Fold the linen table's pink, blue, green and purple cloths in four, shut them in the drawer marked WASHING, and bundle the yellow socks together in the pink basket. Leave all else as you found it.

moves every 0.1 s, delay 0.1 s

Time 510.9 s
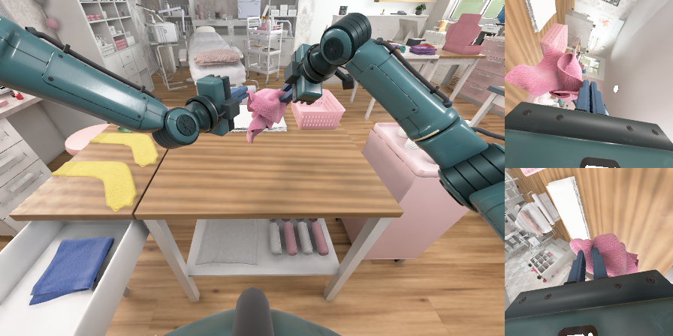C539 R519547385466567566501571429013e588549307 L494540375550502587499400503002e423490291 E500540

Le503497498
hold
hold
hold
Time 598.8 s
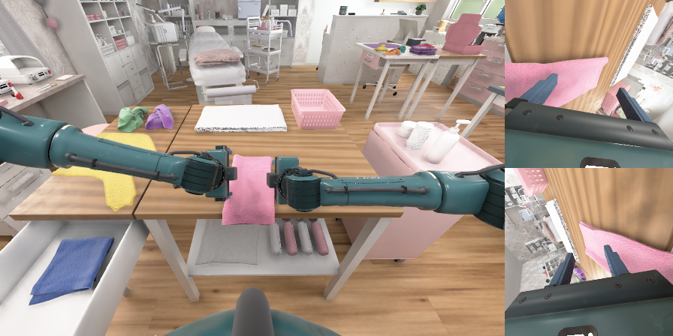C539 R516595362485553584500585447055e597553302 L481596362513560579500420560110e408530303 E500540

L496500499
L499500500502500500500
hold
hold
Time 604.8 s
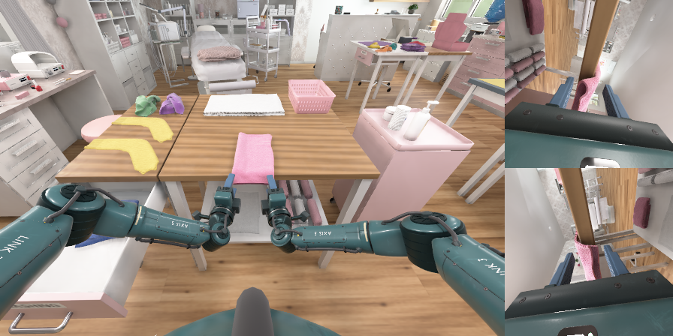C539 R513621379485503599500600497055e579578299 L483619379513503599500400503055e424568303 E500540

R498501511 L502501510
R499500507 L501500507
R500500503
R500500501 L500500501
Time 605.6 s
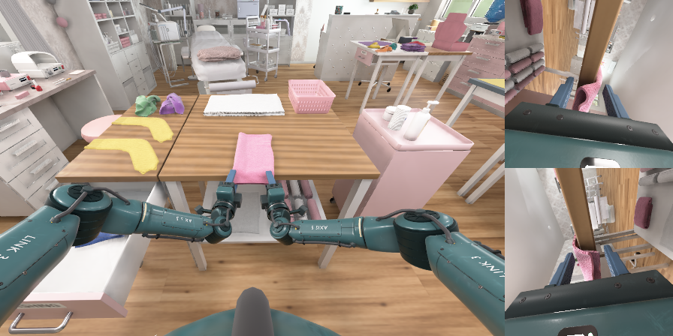C539 R513621383485503599500600497053e578578299 L484619383513504599500400504051e425568303 E500540

R500497499500500500460 L500498499500500500460
R500497499500500500460 L500498499500500500460
R500498499500501500490 L500498499500500500490
R500498499500501500490 L499498500500500500490
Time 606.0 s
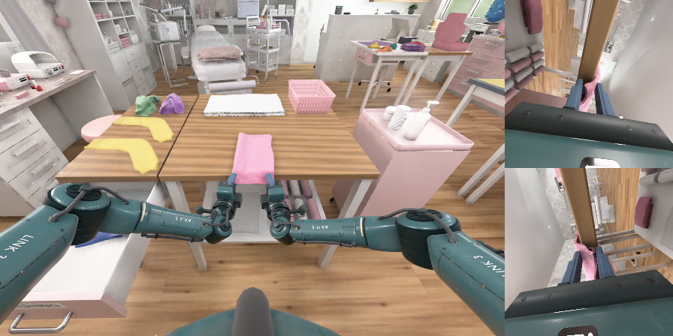C539 R513620383485503599500600497024e578578300 L484618382513504599500400504016e425568304 E500540

R500498498500500500490 L499498500500500500492
R500497499500500500490 L500498499500500500492
R500497499500500500492 L500499499
R500498499500500500493 L500499499
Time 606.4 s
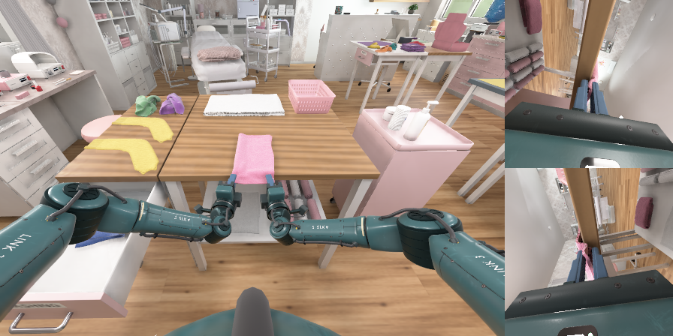C539 R512618382485503599500600497006e579578299 L484618382513503599500400503007e424567304 E500540

R501498499 L500498499
R501498499 L500498499e502496502
R500497499 L500498500
R500497499 L501498499
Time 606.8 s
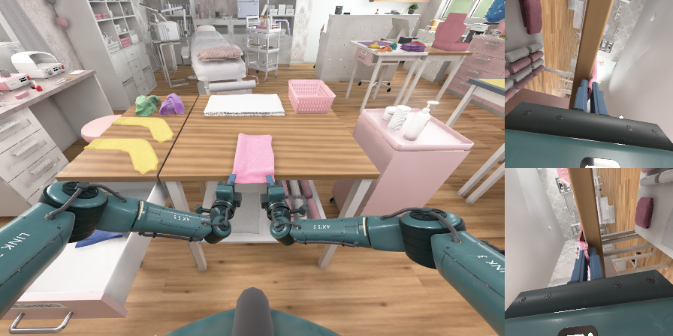C539 R513618381485503599500600497006e579577299 L484617381513503599500400504007e424566304 E500540

hold
hold
hold
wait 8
R500496499498500501500 L500496499498500500500
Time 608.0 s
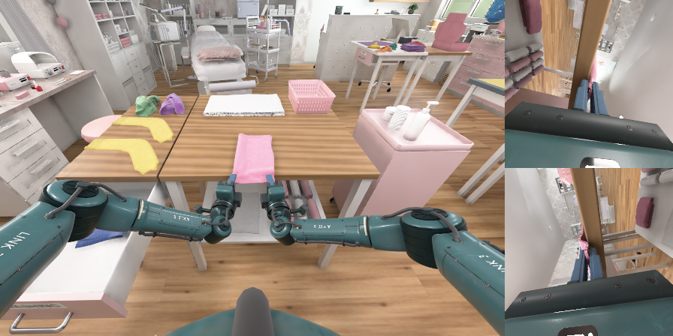C539 R513617381485503599500600497006e580577299 L484617381513504599500400504007e424566304 E500540

R500492498495500501500 L500492498496500500500
R500487498493500500500 L500488497494500500500
R500484498492500500500e511483506 L501486496492500500500
R500483498491501500500 L500483497491500500500
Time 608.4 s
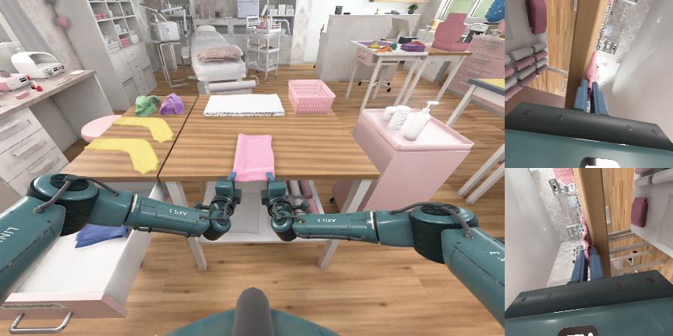C539 R513612380485512598500599488006e584572301 L484612380513512598500401512007e420561305 E500540

R501483500491501500500 L500483499491500500500
R500482501491500500500 L501483500492500500500
R500482502491500500500 L501483501492500500500
R500483502491501500500 L501483502491500500500e497478503
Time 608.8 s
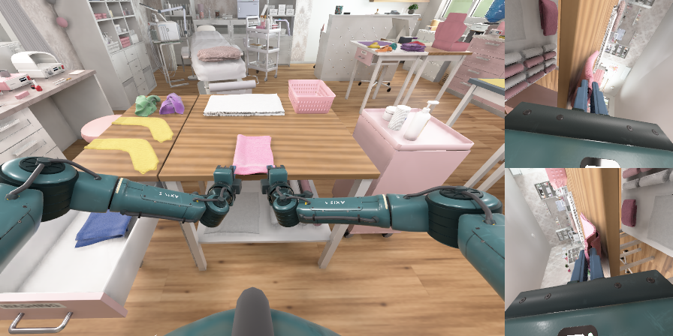C539 R513605380486525596500597475006e587565303 L484605380512524596500403525007e416553305 E500540

R500484503492501500500 L500483502491500500500e498476503
R500483504492501500500 L500483503491500500500
R500484504492501500500 L500484504492499500500
R500487504493500501500 L500487504494499500500
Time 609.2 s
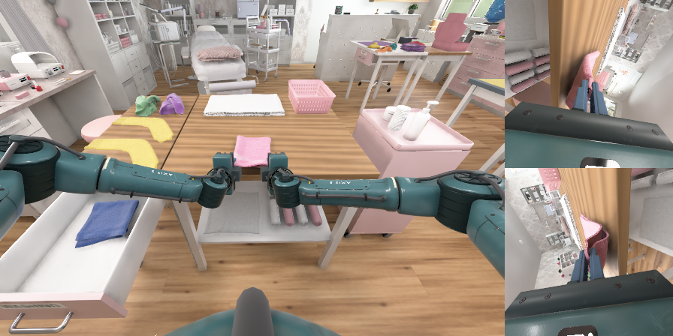C539 R513598381487537592500593463006e588558305 L484598381511536592499407537007e415544306 E500540

R501492503495500500500 L501491503495500500500
R500496502
hold
L500500500
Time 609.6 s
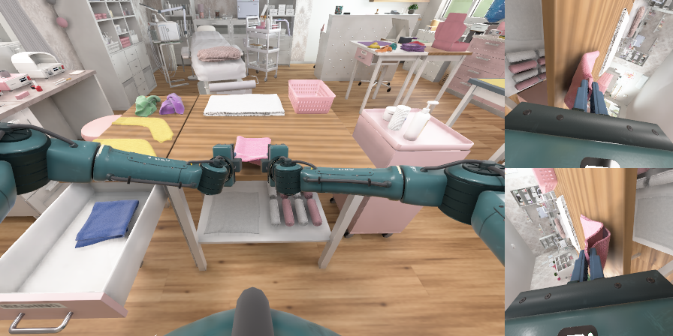C539 R513595382487541590500591459006e588555305 L484595382511540591499409541007e415541306 E500540

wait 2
R501495502498500500500 L500495502499500500500
R501488505497500500500e500487503 L500488504497500501500
R501481508496501500500e499482504 L500481507495500501500
R500478508494501500500e498481504 L500477508494500500500
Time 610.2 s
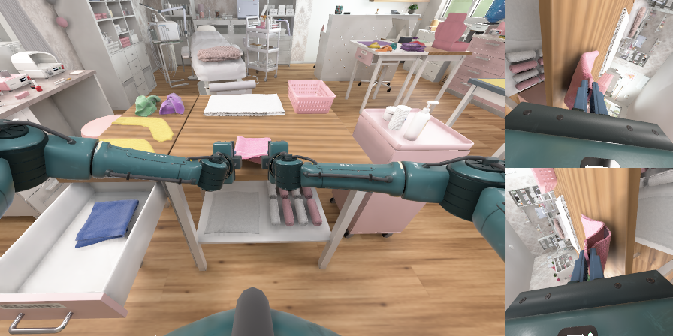C539 R513592384487543589500590457006e588551306 L484592383511543590500410543007e415537306 E500540

R500475507493500500500e500478503 L500475507493500500500
R501474506493500501500 L500475505493501500500
R501474505493500501500 L501474504493501500500
R500474504493500500500 L500474504493500500500
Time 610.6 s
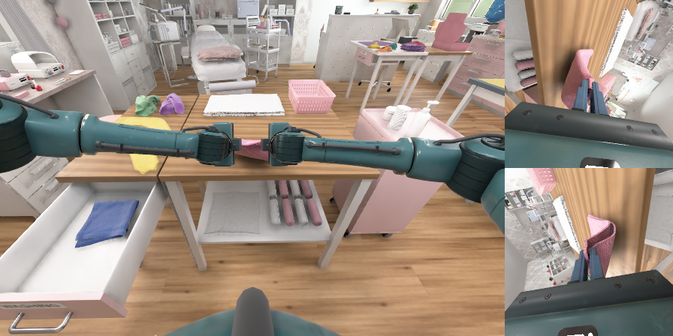C539 R513582387487552585500585448006e588542308 L484581386511552585500414552007e415527306 E500540

R499473502493500500500 L501473502493500500500e504476497
R500473501494500500500 L501473500494500500500e503477496
R500473499495500500500 L500474499495500500500e500481495
R500474498495500500500 L500474498495500500500e500483495
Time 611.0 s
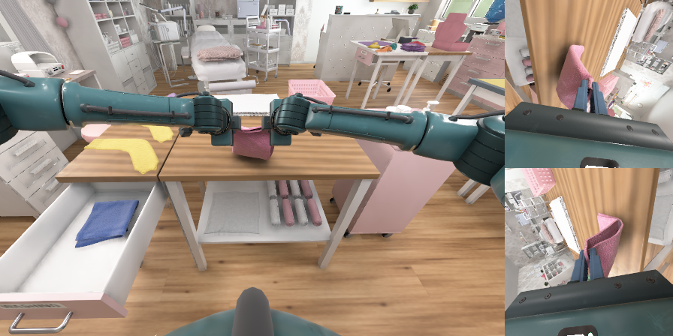C539 R513570387487559579500580440006e587535308 L484570387511559580500420560007e416518304 E500540

R500474497495500500500 L500473497495500500500
R500473496495500500500 L501473495495501500500
R500473495496500500500 L501473494495500500500
R500473494496500500500 L499474494495500500500
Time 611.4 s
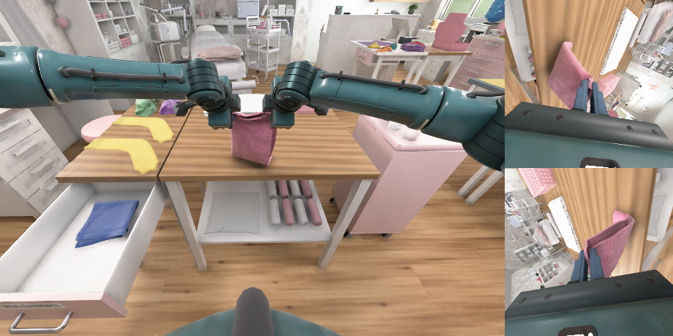C539 R513559386487565575500576435006e586528308 L484559385511565575500424565007e416512302 E500540

R500474493495500500500 L500474493495500500500
R500475491494500500500 L500475491495500500500
R500476487e500484497 L500476487496500500500e499485492
R500478484497501500500e503485495 L500478484
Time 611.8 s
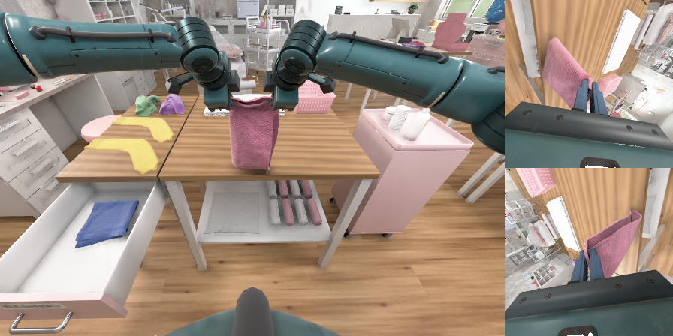C539 R513548382487570570501571429006e585522307 L484548382511570570500429571007e416507299 E500540

R500481480e504487495 L500481480498500500500
R500484478498500501500 L500484478
R500486477498500501500 L500487476498500500500
R500487476498500500500 L500488475
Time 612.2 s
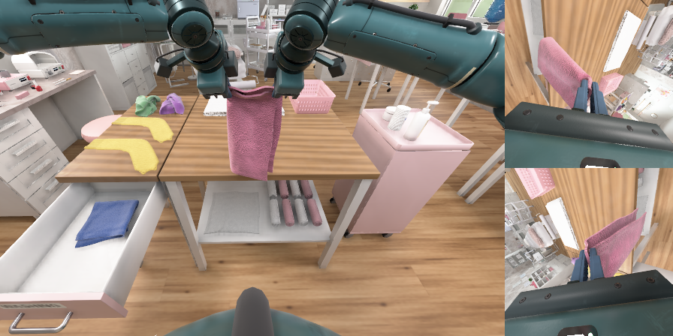C539 R513540373487572568500569427006e588517304 L484540373511572569499431572007e413502295 E500540

R499490474 L499490474498500500500
R499492475499500500500 L500492475498500501500
R500494480498500500500 L500494480
R500497486 L500496486499500500500
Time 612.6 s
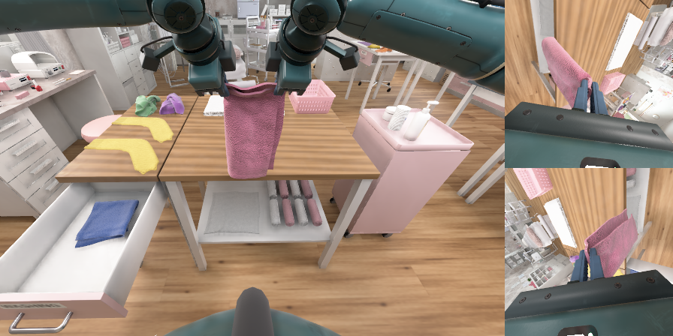C539 R513536363487573567500568426006e590515303 L484536362511573567500433574007e410499292 E500540

R500498493 L500499493
hold
R500500500 L500500500
hold
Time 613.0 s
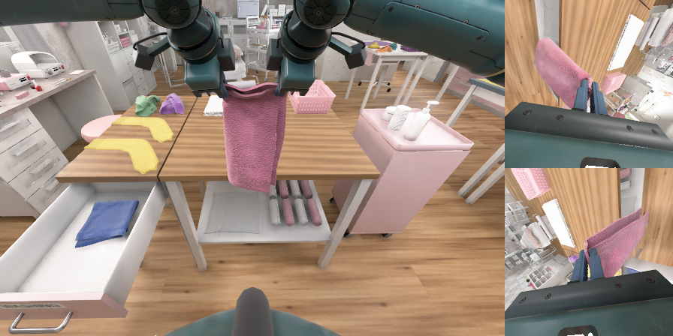C539 R513535360487574566500567426006e590514302 L484535360511574567499433574007e410499292 E500540

hold
hold
hold
hold
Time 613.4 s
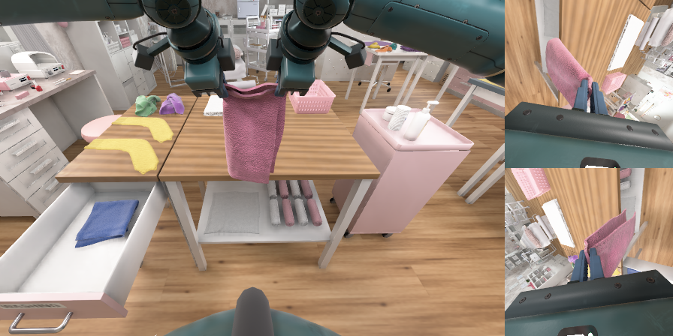C539 R513535360487574566500567426006e590514302 L484535360511574567499433574007e410499292 E500540

hold
hold
hold
hold
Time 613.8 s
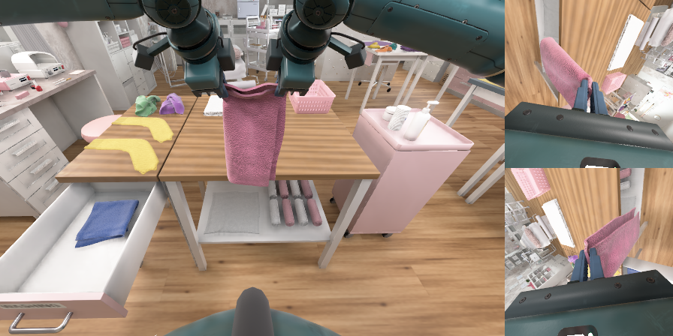C539 R513535360487574566500567426006e590514302 L484535360511574567499433574007e410499292 E500540

hold
hold
hold
hold
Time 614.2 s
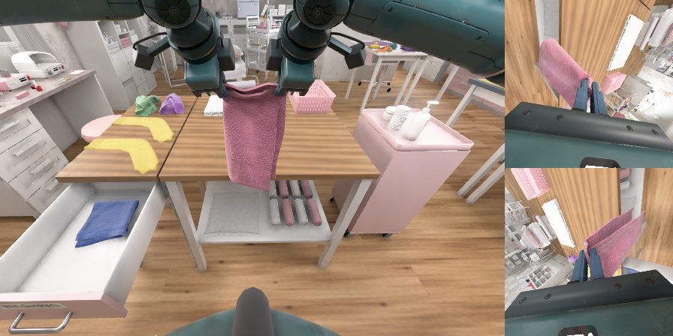C539 R513535360487574566500567426006e590514302 L484535360511574567499433574007e410499292 E500540

hold
hold
hold
hold
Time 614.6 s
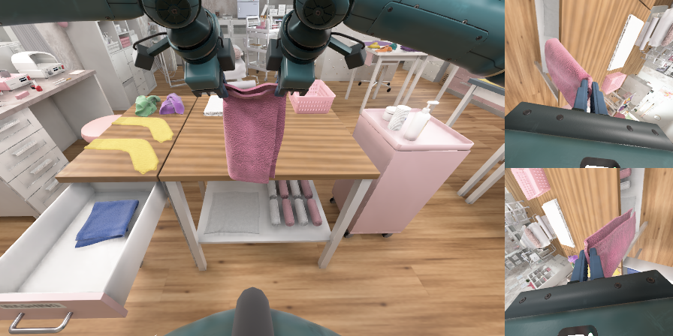C539 R513535360487574566500567426006e590514302 L484535360511574567499433574007e410499292 E500540

hold
hold
hold
hold
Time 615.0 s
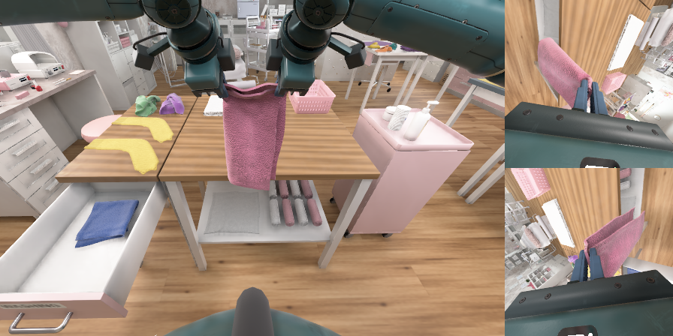C539 R513535360487574566500567426006e590514302 L484535360511574567499433574007e410499292 E500540

hold
hold
hold
hold
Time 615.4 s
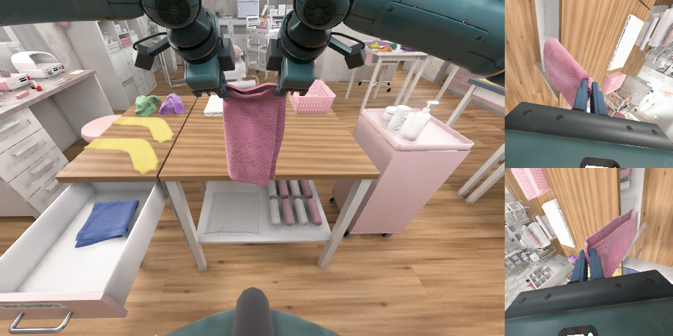C539 R513535360487574566500567426006e590514302 L484535360511574567499433574007e410499292 E500540

hold
hold
hold
hold
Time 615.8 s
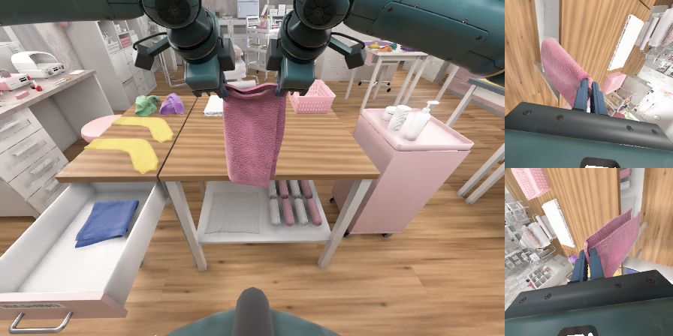C539 R513535360487574566500567426006e590514302 L484535360511574567499433574007e410499292 E500540

hold
hold
B501501500
B501504500
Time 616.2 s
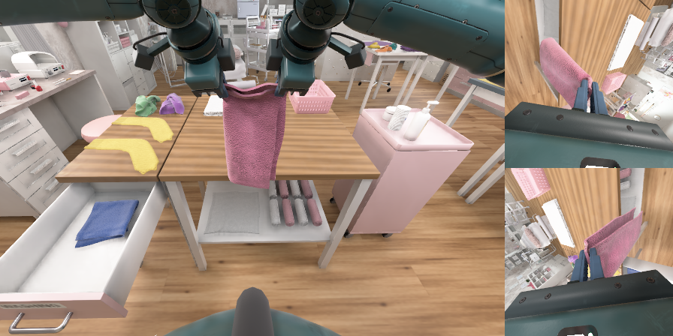C539 R513535360487574566500567426006e590514302 L484535360511574567499433574007e410499292 E500540

L500500500 B500507500
B499509500
B499512500
B500514500
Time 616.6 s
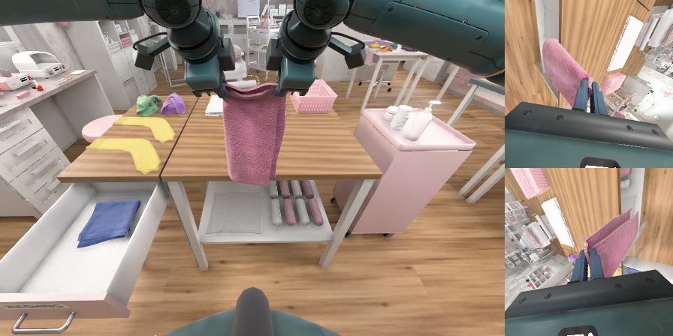C539 R513535360487574566500567426006e589514302 L484535360511574567499433574007e409499292 E500540

B500517500
B500519500
B499522500
B499524500
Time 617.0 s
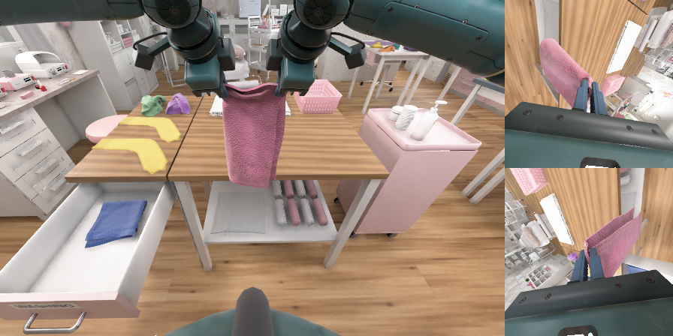C539 R513535360487574566500567426006e589514302 L484535360511574567499433574007e409499291 E500540

B500527500
B500528500
B499530500
B499531500
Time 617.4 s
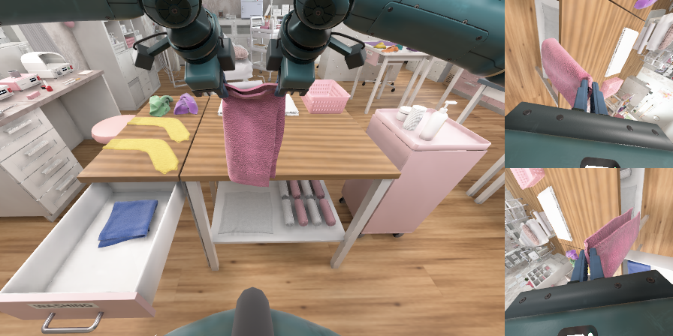C539 R513536360487574566500567426006e589514302 L484535360511574567499433574007e408499291 E500540

B499534500
B499535500
B499536500
B500537500
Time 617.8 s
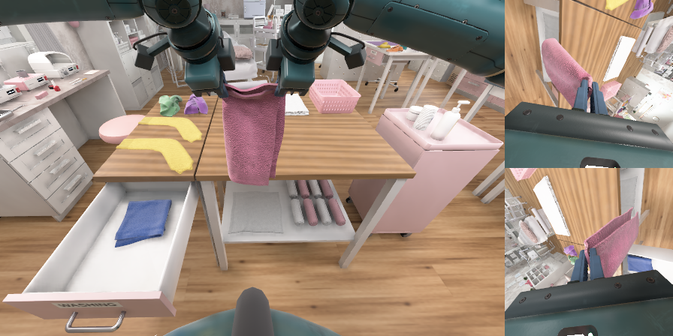C539 R513535360487574566500567426006e588514302 L484535360511574567499433574007e408499291 E500540

B500538500
B499539500
B499540500
B499541500
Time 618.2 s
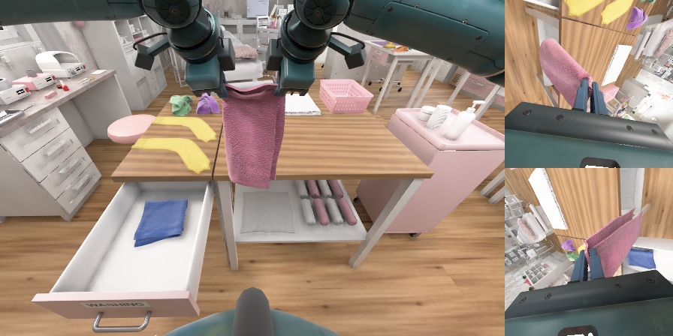C539 R513535360487574566500567426006e588514302 L484535360511574567499433574007e408499291 E500540

B499541500
B499540500
B499540500
B499540500
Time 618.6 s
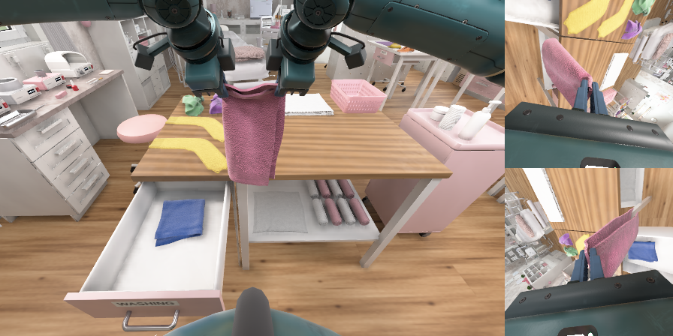C539 R513535360487574566500567426006e588514302 L484535360511574567499433574007e408499292 E500540

B499540500
B499540500
B499539500
B499538500
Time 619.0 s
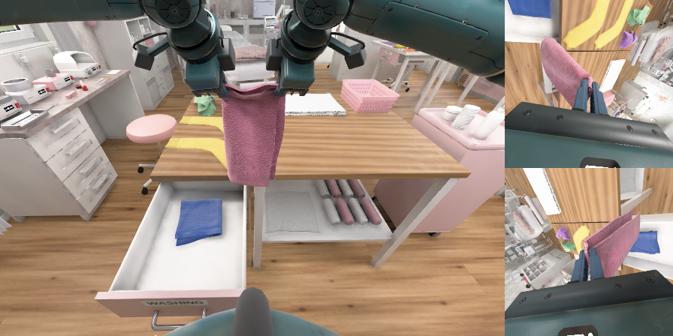C539 R513535360487574566500567426006e588514302 L484535360511574567499433574007e408499292 E500540

B499536500
B500535500
B500533500
B499532500
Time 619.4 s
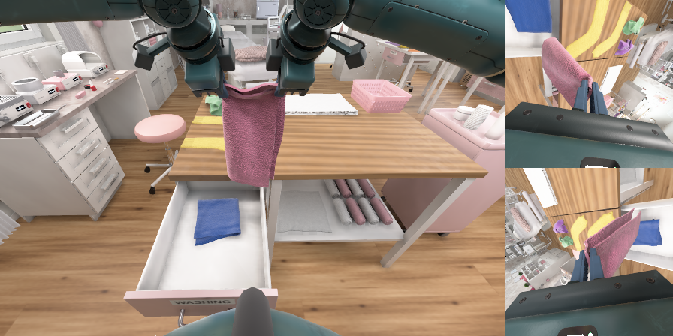C539 R513535360487574566500567426006e588514302 L484535360511574567499433574007e408499292 E500540

B499530500
B499528500
B500526500
B500524500
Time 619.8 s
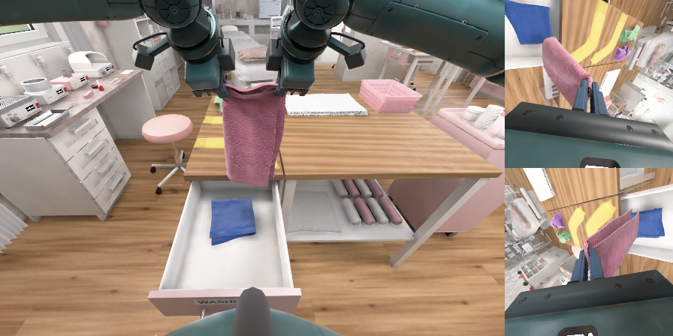C539 R513535360487574566500567426006e589514302 L484535360511574567499433574007e409499292 E500540

B500522500
B499520500
B499517500
B499514500
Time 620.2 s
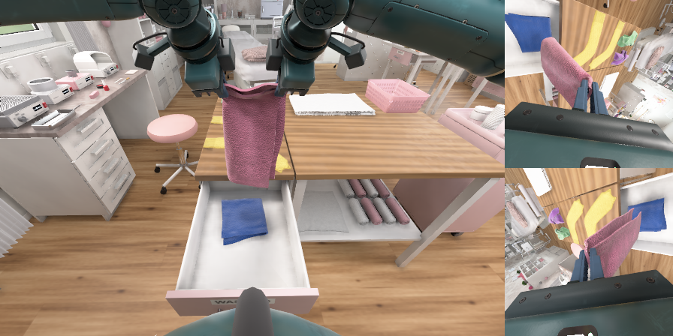C539 R513535360487574566500567426006e590514302 L484535360511574567499433574007e409499292 E500540

B500512500
B500509500
B500507500
hold
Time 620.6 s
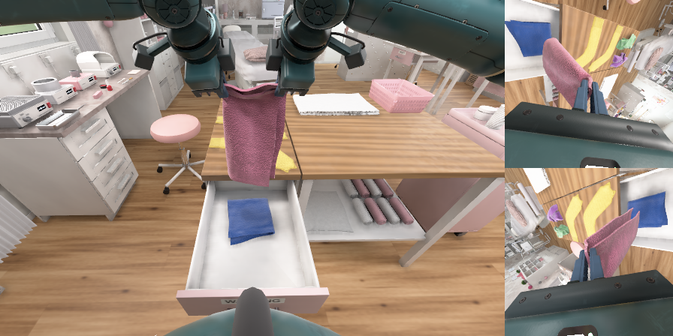C539 R513535360487574566500567426006e590514302 L484535360511574567499433574007e410499291 E500540

hold
hold
hold
hold
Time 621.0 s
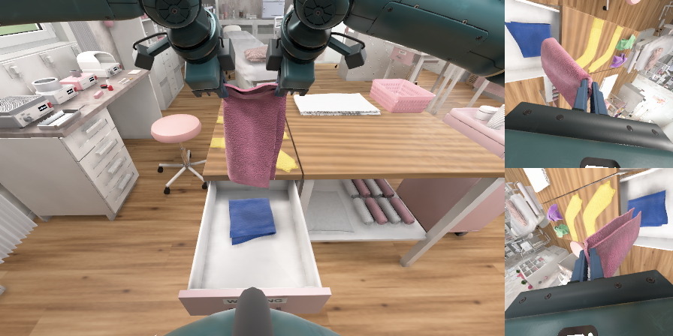C539 R513535360487574566500567426006e590514302 L484535360511574567499433574007e410499292 E500540

hold
hold
hold
hold
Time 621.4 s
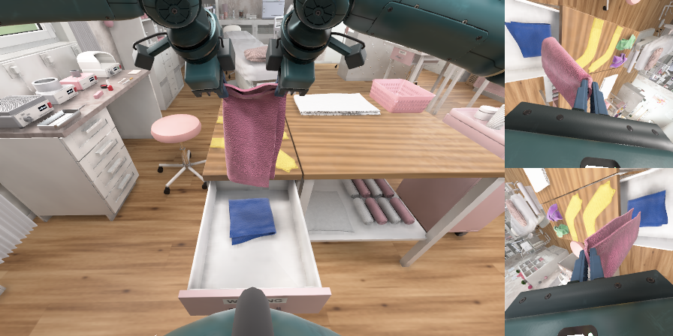C539 R513535360487574566500567426006e590514302 L484535360511574567499433574007e410499292 E500540

hold
hold
hold
hold
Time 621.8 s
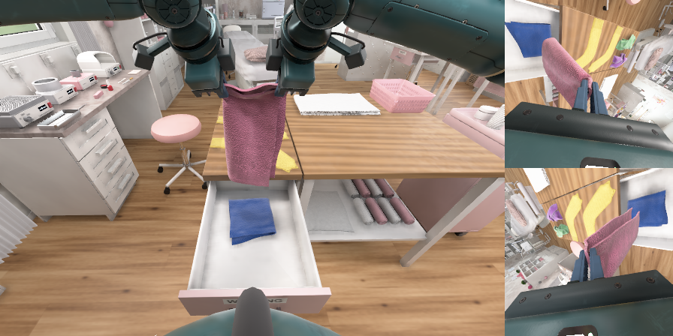C539 R513535360487574566500567426006e590514302 L484535360511574567499433574007e410499292 E500540

hold
hold
hold
hold
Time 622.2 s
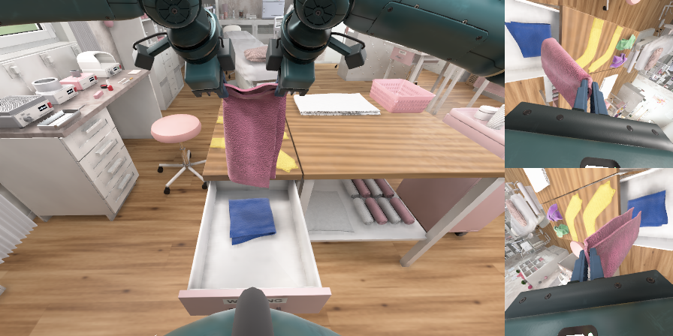C539 R513535360487574566500567426006e590514302 L484535360511574567499433574007e410499292 E500540

hold
hold
hold
hold
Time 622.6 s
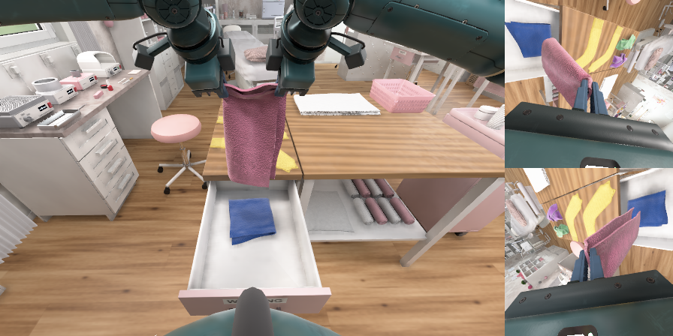C539 R513535360487574566500567426006e590514302 L484535360511574567499433574007e410499292 E500540

hold
hold
hold
hold
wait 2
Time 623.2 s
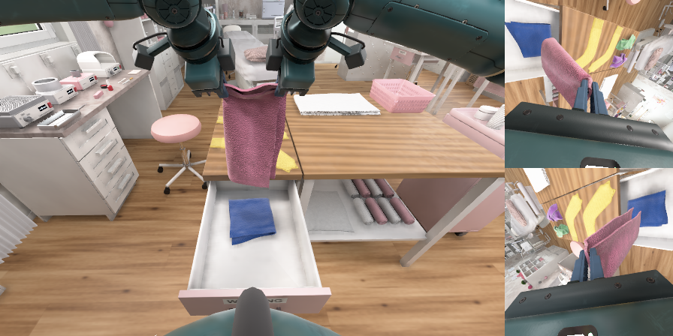C539 R513535360487574566500567426006e590514302 L484535360511574567499433574007e410499292 E500540

hold
R500504497 L500504497
R500508494 L500509494
R501513490499500500500 L500513491499500500500
R501517488 L500516489
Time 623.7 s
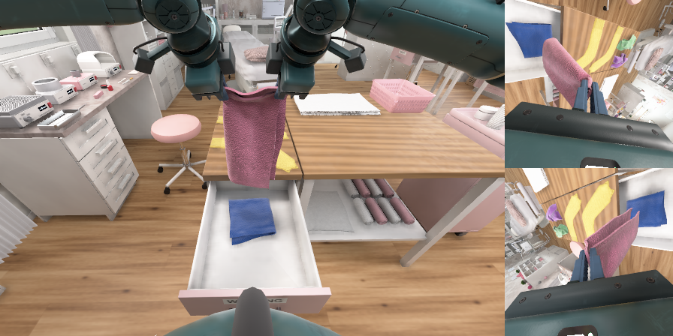C539 R513538358487574566500567426006e591516302 L484538358511574567499433574007e409499292 E500540

R501519488499500500500 L500519488498500500500
R501519489499500500500 L500519489
R501519490498500500500 L499519490
R500519490 L499519490499500500500
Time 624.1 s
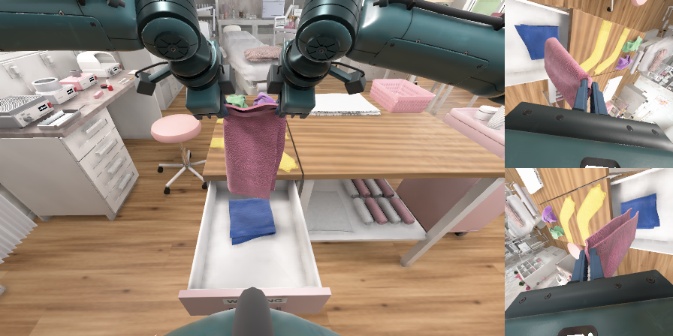C539 R514546353487575565500566425006e594519302 L484546353511575565499434576007e407502292 E500540

R500520491 L500520491498500500500
R500520492499500499500 L500521492e498503501
R500521493498500500500 L500521493499500500500
R500521493 L500520493499500500500
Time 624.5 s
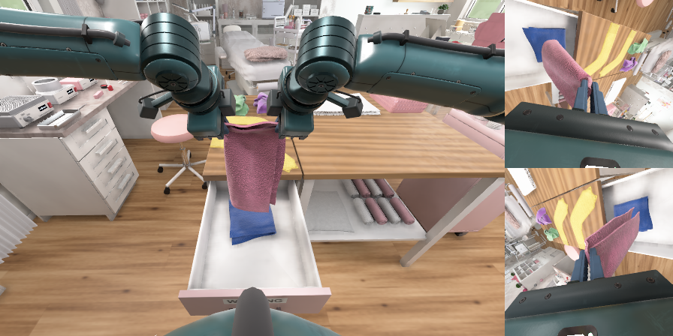C539 R514554350488576564501564423006e595523302 L484554349511576564499436577007e406504293 E500540

R500521493499500500500 L500521493498500500500
R500520494e502505500 L500521494
R500521494499500500500 L500521494499500500500
R500521495498500500500 L500521495499500500500
